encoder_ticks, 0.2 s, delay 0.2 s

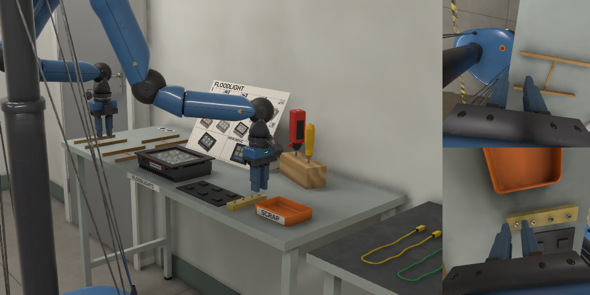R joints 25 14 70 0 -84 -130, 479 -401 48, 1 0 -100, -96 -27 -1, 21. L joints 8 -43 127 0 -84 -84, 169 230 98, 0 0 -100, 97 25 0, 28. Torso joints 816. Base. Camera -240 -1707 557, 40 88 -26, 91 -41 0
2333,2212,2846,2051,1089,563,21,2142,1555,3499,2045,1092,1097,28,816,0,0,2048

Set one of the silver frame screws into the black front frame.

2330,2216,2813,2045,1119,567,21,2141,1554,3499,2045,1092,1098,28,816,0,0,2048
